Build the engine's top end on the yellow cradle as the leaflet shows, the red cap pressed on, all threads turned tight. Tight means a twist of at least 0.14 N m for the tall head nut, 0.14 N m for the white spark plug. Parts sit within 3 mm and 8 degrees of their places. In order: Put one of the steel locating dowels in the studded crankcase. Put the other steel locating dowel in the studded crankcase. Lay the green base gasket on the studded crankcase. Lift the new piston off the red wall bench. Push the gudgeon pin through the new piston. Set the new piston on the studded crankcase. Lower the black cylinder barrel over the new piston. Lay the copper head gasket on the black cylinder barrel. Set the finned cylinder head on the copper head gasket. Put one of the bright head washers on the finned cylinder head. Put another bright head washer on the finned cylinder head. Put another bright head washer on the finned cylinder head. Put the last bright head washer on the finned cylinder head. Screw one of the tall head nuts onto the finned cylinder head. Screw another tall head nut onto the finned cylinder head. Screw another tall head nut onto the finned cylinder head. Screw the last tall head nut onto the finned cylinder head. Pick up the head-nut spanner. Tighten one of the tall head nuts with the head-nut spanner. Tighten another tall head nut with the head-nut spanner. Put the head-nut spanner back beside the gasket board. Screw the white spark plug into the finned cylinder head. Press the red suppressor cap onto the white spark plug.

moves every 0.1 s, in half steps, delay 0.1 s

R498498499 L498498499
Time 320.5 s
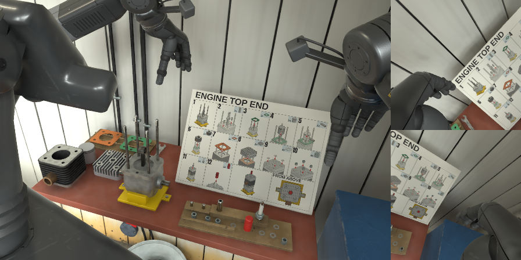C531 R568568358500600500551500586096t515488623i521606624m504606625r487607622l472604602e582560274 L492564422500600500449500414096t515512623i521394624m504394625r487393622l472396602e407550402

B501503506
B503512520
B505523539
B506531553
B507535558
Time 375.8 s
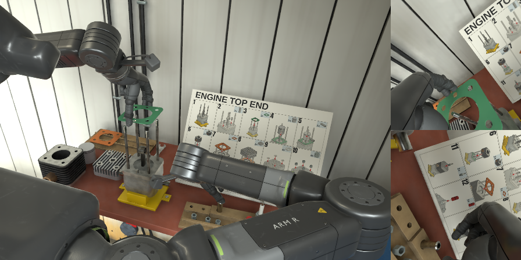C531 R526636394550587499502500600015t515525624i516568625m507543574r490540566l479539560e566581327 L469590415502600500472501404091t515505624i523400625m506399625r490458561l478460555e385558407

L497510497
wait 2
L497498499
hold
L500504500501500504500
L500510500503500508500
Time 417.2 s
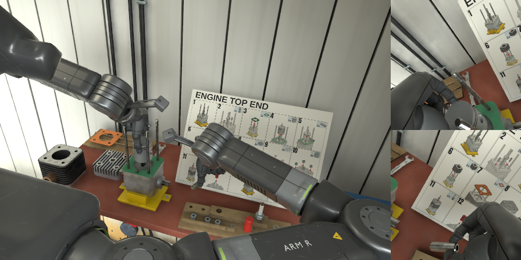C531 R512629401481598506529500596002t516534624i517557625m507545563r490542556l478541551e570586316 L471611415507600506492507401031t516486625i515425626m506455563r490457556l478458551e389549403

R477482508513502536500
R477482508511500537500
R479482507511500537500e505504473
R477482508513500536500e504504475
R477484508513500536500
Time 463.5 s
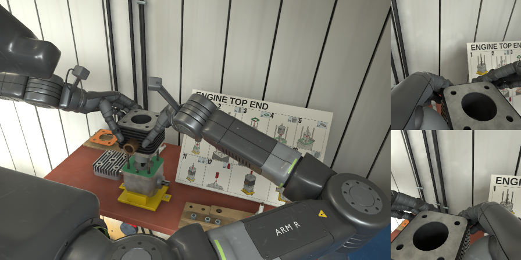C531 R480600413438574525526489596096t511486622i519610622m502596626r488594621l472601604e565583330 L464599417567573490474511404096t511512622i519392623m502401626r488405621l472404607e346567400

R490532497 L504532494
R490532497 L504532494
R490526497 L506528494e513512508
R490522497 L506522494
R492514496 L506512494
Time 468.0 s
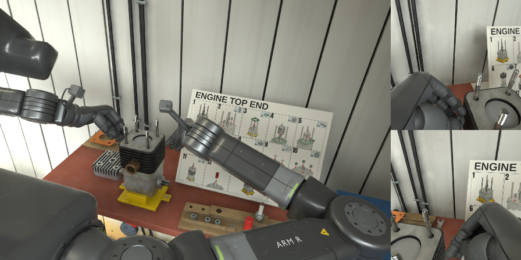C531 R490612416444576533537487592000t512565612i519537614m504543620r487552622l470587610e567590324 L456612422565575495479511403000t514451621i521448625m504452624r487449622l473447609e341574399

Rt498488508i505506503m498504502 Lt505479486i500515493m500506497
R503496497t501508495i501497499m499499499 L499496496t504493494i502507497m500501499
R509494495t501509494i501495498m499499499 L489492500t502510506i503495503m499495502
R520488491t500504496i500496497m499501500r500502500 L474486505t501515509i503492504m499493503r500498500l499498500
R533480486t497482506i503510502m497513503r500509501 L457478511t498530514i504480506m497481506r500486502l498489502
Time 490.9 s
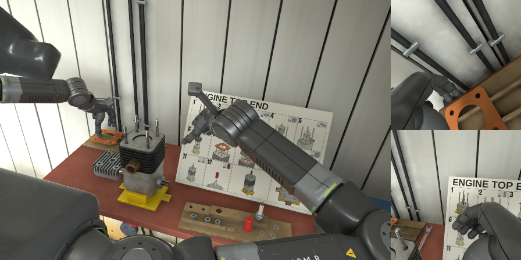C531 R504599412444576533537487592060t515509624i521584625m504585626r487584622l472587609e570584312 L424646484500600501473501404065t515492624i524411626m506412625r490460566l478461559e360577408

L499492498t500510500i500493500m500492500
L499486498t500516500i500488500m500486500
L499480498t500516499i500489500m500485500
L499480498
L499484498i500496499
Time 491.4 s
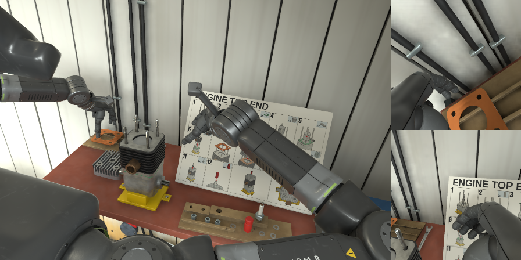C531 R504599412444576533537487592060t515509624i521584625m504585626r487584622l472587609e570584312 L424643484500600501473501404094t515508624i524400626m506399626r490460566l478461559e360576408

hold
hold
L497500499i500499500
L499508498
L499520496
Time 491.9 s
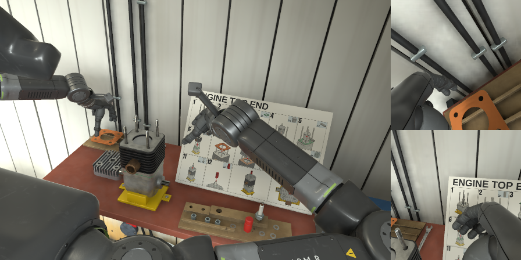C531 R504599412444576533537487592060t515509624i521584625m504585626r487584622l472587609e570584312 L424642484500600501473501404096t515510623i524397625m506397625r490460566l478461559e360576408

L499536496
L498546494502502499500
L499538496
L499522498
L499508498500500500500
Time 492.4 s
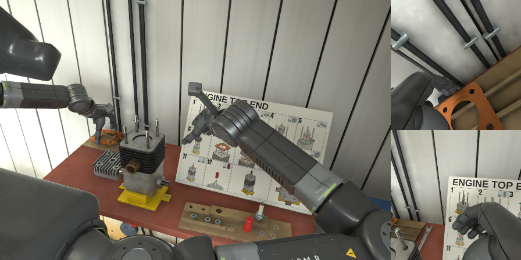C531 R504599412444576533537487592060t515509624i521584625m504585626r487584622l472587609e570584312 L424652484500600502472502404096t515510624i524397625m506396625r490460566l478461559e360581408

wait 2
Lt500494501i500504501m500502500
Lt500492501i500506501m500505500
Li500506500
Lt500499500i500499500m500505500
Lt500495501i500500501m500501500
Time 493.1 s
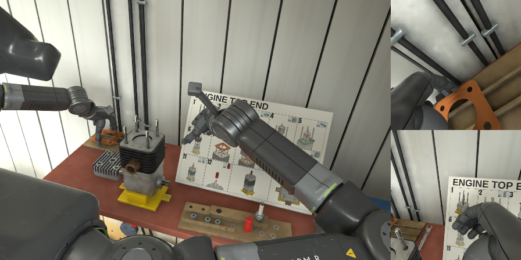C531 R504599412444576533537487592060t515509624i521584625m504585626r487584622l472587609e570584312 L424653484500600502472502404091t515506624i524400625m506400625r490460566l478461559e361581408

Lt500493502i500502501r500499498l501500498
Lm500501500r500500497
Lt500494501m500503500l501500497
Lr500499497
hold
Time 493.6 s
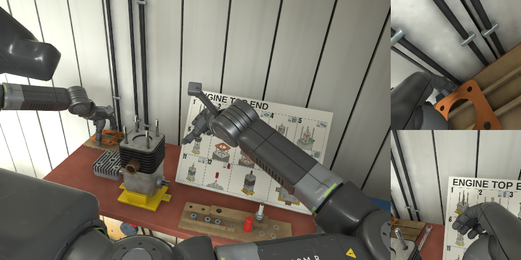C531 R504599412444576533537487592060t515509624i521584625m504585626r487584622l472587609e571584312 L424653484500600502472502404091t515505624i524399626m506399625r490459562l479461556e361581408

Ll500499499
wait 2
L499496498
L499494498
L499492498
L500490500
L499484498
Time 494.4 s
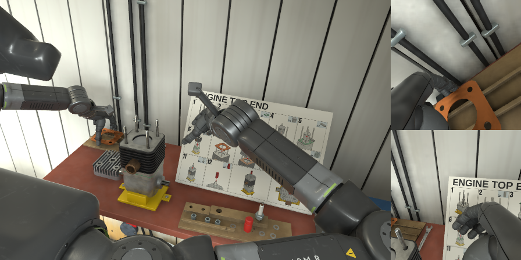C531 R504599412444576533537487592060t515509624i521584625m504585626r487584622l472587609e571584312 L424652484500600502472502404091t515505624i524399626m506399625r490459561l479460556e360581408

L499476498e502484499
L497472499
L499472498
L499484498
L499490498
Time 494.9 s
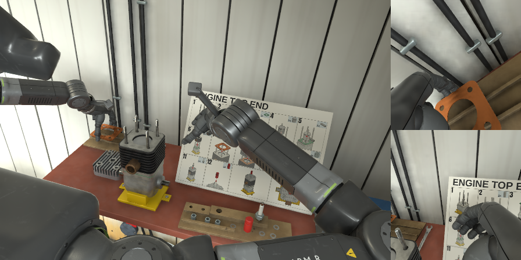C531 R504599412444576533537487592060t515509624i521584625m504585626r487584622l472587609e570584312 L424647484500600502472502404091t515505624i524399626m506399625r490459561l479460556e360578408

hold
hold
L502490493
L507480485
L517462471
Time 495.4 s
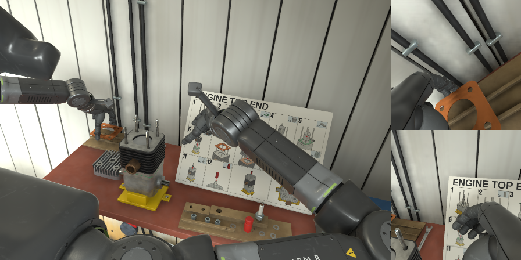C531 R504599412444576533537487592060t515509624i521584625m504585626r487584622l472587609e570584312 L425645482500600502472502404091t515505624i524399626m506399625r490459561l479460556e359577407

L524448458
L532434445
L537426436e497456492
L540420433e501452491
L538422434497500499500e506454492
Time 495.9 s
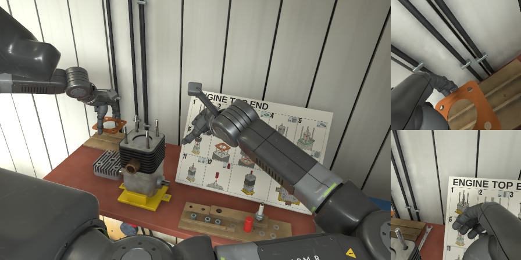C531 R504599412444576533537487592060t515509624i521584625m504585626r487584622l472587609e571584312 L433628468500600502472502404091t515505624i524399626m506399625r490459561l479460556e357567405

L539420436e507456491
L540420433e511456490
L540418433e518452490
L538422434
L540420433
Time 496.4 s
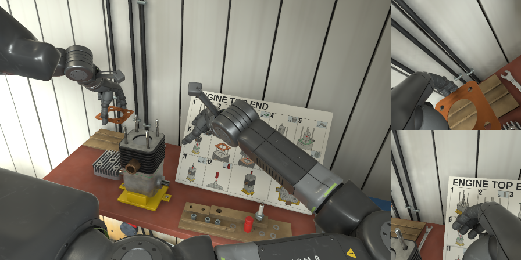C531 R504599412444576533537487592060t515509624i521584625m504585626r487584622l472587609e570584312 L444608451501600502472502404091t515505624i524399626m506399625r490459561l479460556e360555402

L538422434
L538422434
L538424434499500498500e530452483
L542436432e535456484
L545450429e543460485
